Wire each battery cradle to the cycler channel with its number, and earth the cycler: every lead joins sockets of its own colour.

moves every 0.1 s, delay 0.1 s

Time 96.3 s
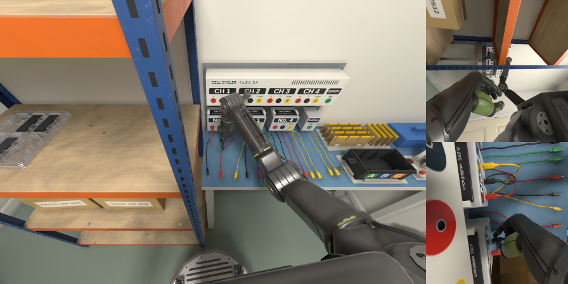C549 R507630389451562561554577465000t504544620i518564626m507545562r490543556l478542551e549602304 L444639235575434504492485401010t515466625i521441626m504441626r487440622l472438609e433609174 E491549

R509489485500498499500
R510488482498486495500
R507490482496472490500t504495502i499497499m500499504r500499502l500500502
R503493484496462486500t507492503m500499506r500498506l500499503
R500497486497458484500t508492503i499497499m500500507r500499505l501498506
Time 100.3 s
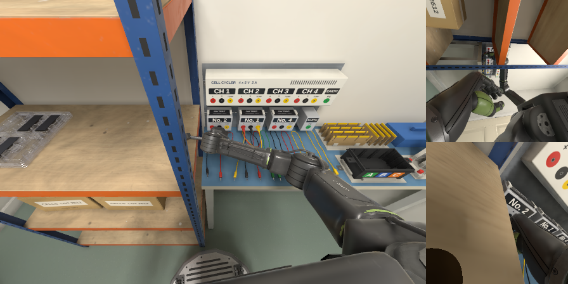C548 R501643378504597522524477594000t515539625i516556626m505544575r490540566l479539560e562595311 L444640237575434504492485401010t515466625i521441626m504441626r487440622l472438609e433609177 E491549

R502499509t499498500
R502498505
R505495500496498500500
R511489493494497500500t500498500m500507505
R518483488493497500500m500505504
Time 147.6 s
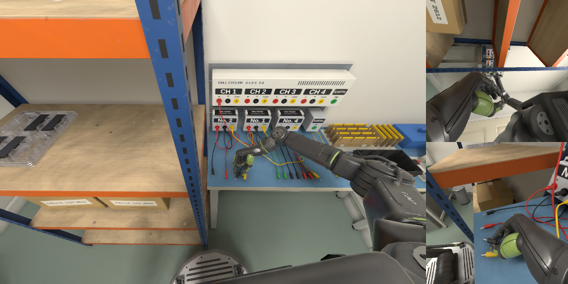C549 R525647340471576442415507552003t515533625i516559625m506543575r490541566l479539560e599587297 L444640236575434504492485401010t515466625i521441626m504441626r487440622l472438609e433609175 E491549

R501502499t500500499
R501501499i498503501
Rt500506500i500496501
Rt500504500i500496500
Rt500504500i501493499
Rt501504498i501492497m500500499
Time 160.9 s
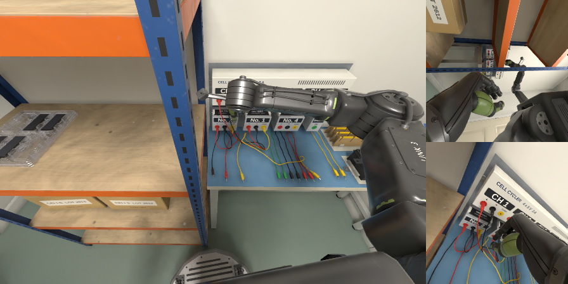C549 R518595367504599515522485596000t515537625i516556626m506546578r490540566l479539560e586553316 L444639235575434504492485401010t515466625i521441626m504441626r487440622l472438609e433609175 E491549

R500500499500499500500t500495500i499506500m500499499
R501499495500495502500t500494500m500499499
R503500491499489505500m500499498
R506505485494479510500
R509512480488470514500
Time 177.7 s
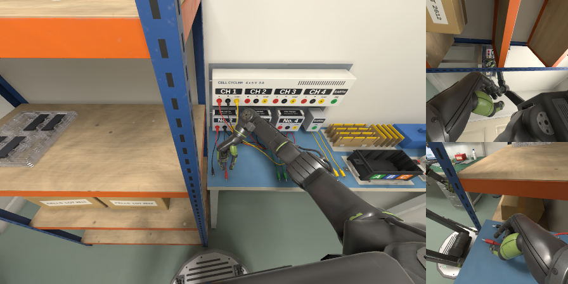C549 R513642342505577436400507501007t514531625i516563625m506543574r490540566l478539559e564595309 L444640235575434504492485401010t515466625i521441626m504441626r487440622l472438609e433609175 E491549

R499505489500501500500
R500509491
R500511497
R500510500
R500508500
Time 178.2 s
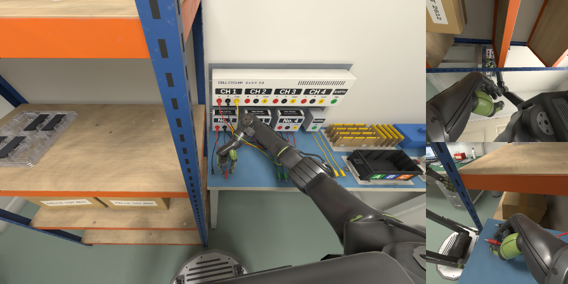C549 R512645340505577436400508502007t514531625i516563625m506543574r490540566l478539559e565598306 L444640235575434504492485401010t515466625i521441626m504441626r487440622l472438609e433609175 E491549

hold
hold
R501502500
Ri499501501
hold
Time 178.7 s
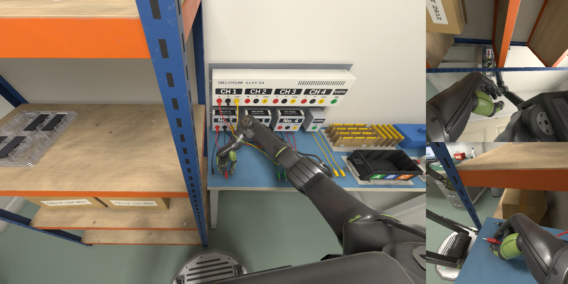C549 R512647340504577436400507502006t514531625i516561625m506543574r490540566l478539559e564598307 L444640235575434504492485401010t515466625i521441626m504441626r487440622l472438609e433609175 E491549

hold
R501501499
Rt501506500i500496500
R501501500i500495500
Ri500494500
Rt500501500i500496500
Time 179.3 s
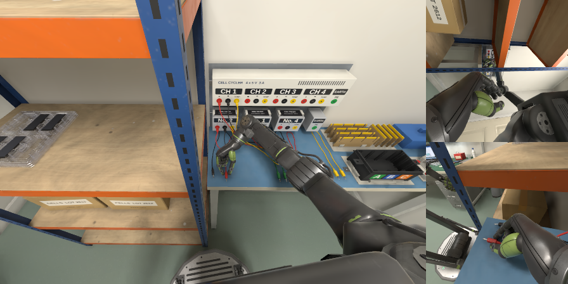C549 R512647340504577436400507502001t515535625i516559626m506543574r490540566l478539559e565598306 L444640235575434504492485401010t515466625i521441626m504441626r487440622l472438609e433609175 E491549

Rt500508497i501491497m500500499r500500499
Rt502516494i503485493m500500497r500500497l501500497
R502501499t502521492i504480491
Rm500500497r500500497
Rt502517494i502483493m500500497r500500497l501500498
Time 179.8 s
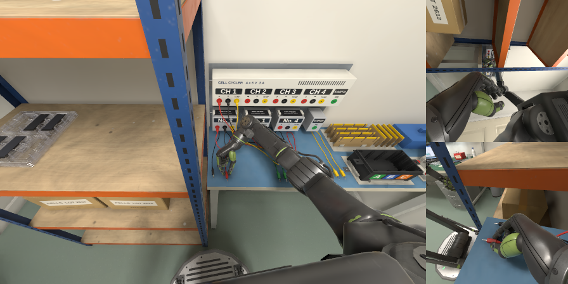C549 R512647339504577436400507502000t515537624i519557626m506543571r490540563l479539557e565598306 L444640235575434504492485401010t515466625i521441626m504441626r487440622l472438609e433609175 E491549

Rt502510497i497489496m500500497r500500497l501500498
Rt502508498i496491497m500500497r500500497l500500498
Rt503508498m500500497r500500497l500500498
Rt503510497m500500497l500500498
Rt503513496i502488496m500500497r499501498l500501498
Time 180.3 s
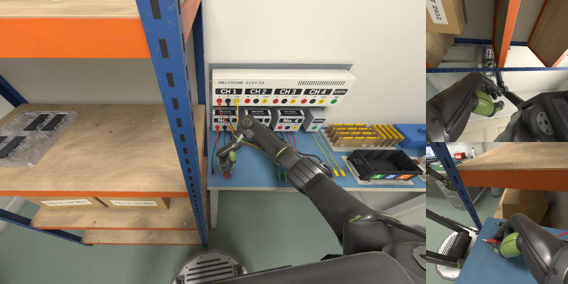C549 R512647340505577436400507502000t515536624i516557626m507544567r491540559l479539554e565598306 L444640235575434504492485401010t515466625i521441626m504441626r487440622l472438609e433609175 E491549

Rt503515495i502487495m500500497
R501497501t503517494i503484494m500501498l500501499
R503488501t503519493i503483493m500501498r500501499l500501499
R505479502500507500500t502513496i502488496
R508475503500522501500t501509497i501491497m500501499r500501499l500501499
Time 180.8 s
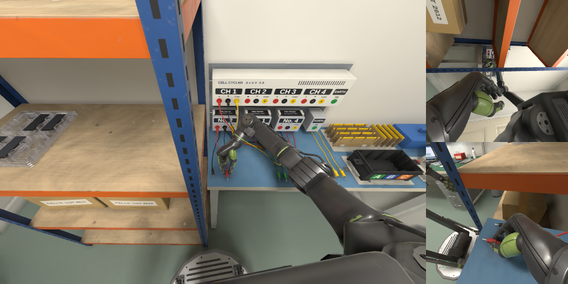C549 R513645340505577436400508502000t516537624i516557626m507544563r490541557l478541552e566598306 L444640235575434504492485401010t515466625i521441626m504441626r487440622l472438609e433609175 E491549

R511475504501534502500r500502499e552511470
R514474504502540504500t502510497i502490496
R513472505503541506500t502513496i502488495
R512473506504541506500t502515495i502486495
R512473507501540503500t502516494i503484494
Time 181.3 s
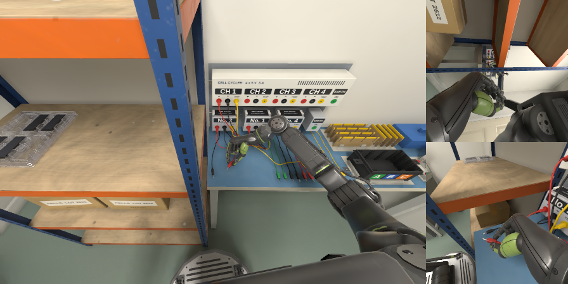C549 R517630343461578451422501563000t516536624i516557625m507545562r490543556l478542551e590603291 L444640235575434504492485401010t515466625i521441626m504441626r487440622l472438609e433609175 E491549

R511473508496539498500t502518493i503482493
R510473510490538495500t503519493i504480492
R510475512485538495500
R510476513482537497500i502480491
R510478514480537499500i495480491
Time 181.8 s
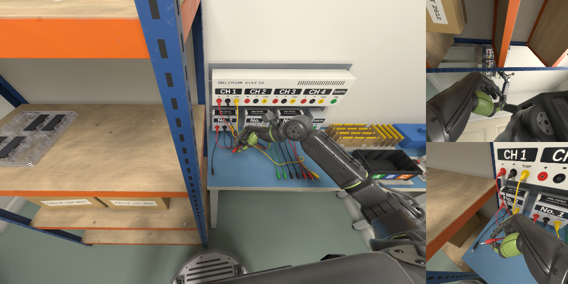C549 R523616349439576477482516597000t513538624i526555626m507545562r490543556l478542551e604599280 L444640236575434504492485401010t515466625i521441626m504441626r487440622l472438609e433609175 E491549

R511479515478536501500t508517493i494481490
R511480515478535503500t504510496i496492496
R510482514478534506500t504510496i497491496
R510483514478534510500t505496503i497505503m500498512r500498510l501497509
R509485514479534513500i498504503
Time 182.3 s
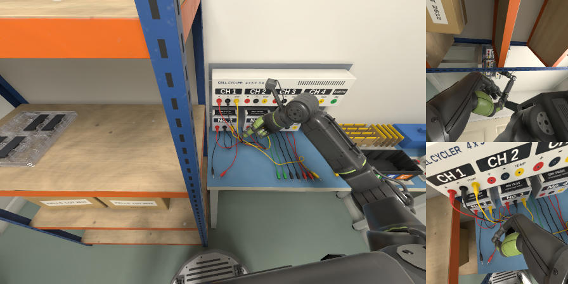C549 R528607356426567490534550580000t509546621i519548623m507545562r490543556l478542551e600596288 L444640235575434504492485401010t515466625i521441626m504441626r487440622l472438609e433609175 E491549

R509486514480533516500t506498503i499502502
R508488514482533518500t506503500i500496499m500500502l500500501
R507490512487529517500m500500497r500500498l500501498
R503495507493516510500t503505498r500500497l500500497
Rm500500497l500500497
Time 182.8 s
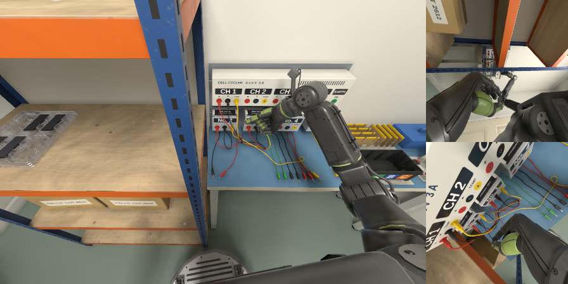C549 R533599365412542522547584528000t513541624i517551626m507543572r490541565l479539558e595598291 L444640235575434504492485401010t515466625i521441626m504441626r487440622l472438609e433609175 E491549

Rm500500497r500500497l500501498
Rr500501498
R498502497501498499500t502503499i500497499
R495507493502494497500t502497500i500503500m500500502r500500502l501500501
R490514487506486492500t502491500i499510500m500500505r500498503l500500502
R485520481512475486500t502490500i499511500r500498503
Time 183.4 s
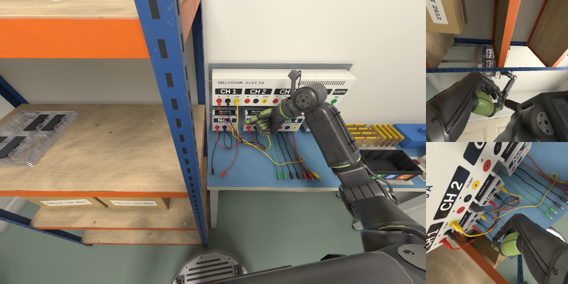C549 R532600364412543520547583530000t513540624i517552626m507543569r490541562l479540556e595599290 L444640235575434504492485401010t515466625i521441626m504441626r487440622l472438609e433609175 E491549

R482525477517467483500r500500502l500500502
R482526477520463483500r500500502
R482527478523463486500
R483527480525462490500r500500501l500499501
R484527482526462493500
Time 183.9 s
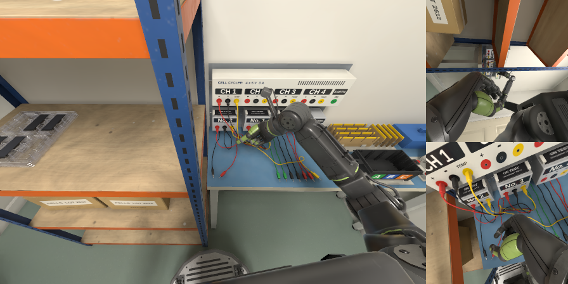C549 R524612353423563492539557572007t515531624i516563625m507543574r490540565l479540558e599600285 L444640235575434504492485401010t515466625i521441626m504441626r487440622l472438609e433609175 E491549

R486526485527462497500
R487526488523462501500t500501500
R488526491517462503500e504496499
R489527495511461503500e495496513
R490527499505460502500e480501525
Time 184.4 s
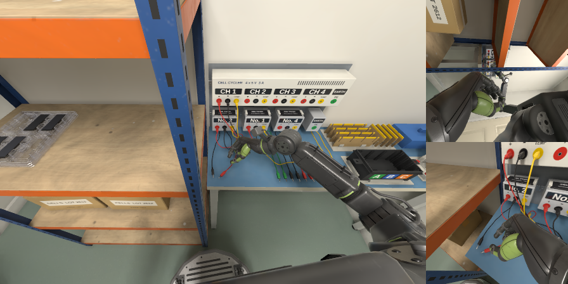C548 R516629343441576473472512595007t515531624i516563625m507543574r490540566l478539559e603601278 L444640236575434504492485401010t515466625i521441626m504441626r487440622l472438609e433609175 E491549

R490525501501463501500
R491520502500475501500
R494515502500488501500
R498507501501496500500
hold
